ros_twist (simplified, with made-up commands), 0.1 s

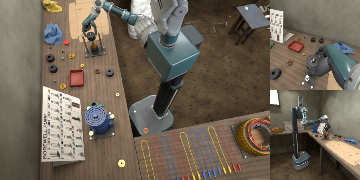R 271 -554 1006, 14 48 -86, 96 -29 -1, 36, tips 15 11 124, 15 79 125, 6 45 63, -10 42 56, -22 42 51. Base. Camera 466 403 2036, -23 -37 -90, -87 48 3

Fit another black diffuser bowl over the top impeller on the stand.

twist: {linear: {x: 0.001, y: 0.000, z: -0.148}, angular: {x: 0.00, y: 0.00, z: 0.00}}
gripper: {position: 0.021}
thumb: {thumb_x: 0.000, thumb_y: 0.000, thumb_z: 0.000}
index: {index_x: 0.000, index_y: 0.000, index_z: 0.000}
middle: {middle_x: 0.000, middle_y: 0.000, middle_z: 0.000}
ring: {ring_x: 0.000, ring_y: 0.000, ring_z: 0.000}
little: {little_x: 0.000, little_y: 0.000, little_z: 0.000}
cmd_vel: {linear: {x: 0.000, y: 0.000}, angular: {z: 0.00}}
